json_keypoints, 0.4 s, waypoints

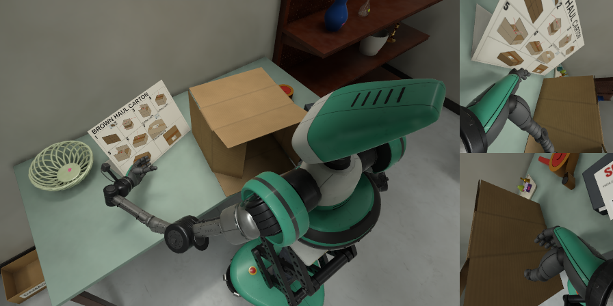R 363 -328 168, 18 98 0, 81 -15 -57, 67, tips 15 6 125, 21 87 126, 4 88 125, -13 88 122, -27 87 110. L 550 357 175, -4 -100 0, -82 3 57, 96, tips 15 36 106, 21 -130 107, 5 -130 108, -13 -131 105, -31 -125 83. Base. Camera -162 478 1104, 49 -35 -80, -58 -82 1
{"right": {"points": [341.9, -445.7, 168.3, 328.4, -321.2, 192.6, 398.3, -334.1, 142.8], "thumb": [14.9, 5.8, 124.5], "index": [21.1, 87.4, 125.7], "middle": [3.9, 87.9, 125.4], "ring": [-12.5, 88.4, 121.6], "little": [-26.8, 87.1, 109.7]}, "left": {"points": [554.9, 477.1, 175.1, 502.5, 358.9, 207.5, 598.1, 355.5, 141.9], "thumb": [14.8, 36.2, 105.8], "index": [20.9, -130.2, 106.8], "middle": [4.5, -130.2, 108.4], "ring": [-12.8, -130.6, 104.5], "little": [-30.8, -125.2, 82.9]}, "base": [0.0, 0.0, 0.000]}

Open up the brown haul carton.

{"right": {"points": [347.4, -444.8, 168.1, 333.5, -320.2, 191.7, 404.3, -333.2, 143.6], "thumb": [14.9, 5.7, 124.5], "index": [21.1, 87.6, 125.7], "middle": [4.0, 88.6, 125.4], "ring": [-12.5, 89.1, 121.6], "little": [-27.3, 89.9, 109.0]}, "left": {"points": [552.3, 463.9, 173.2, 500.3, 345.4, 205.2, 596.4, 342.5, 140.2], "thumb": [14.8, 35.2, 107.8], "index": [20.9, -127.2, 108.8], "middle": [3.5, -128.2, 110.4], "ring": [-12.8, -128.6, 105.5], "little": [-29.8, -124.2, 84.9]}, "base": [0.1, 0.1, 0.000]}
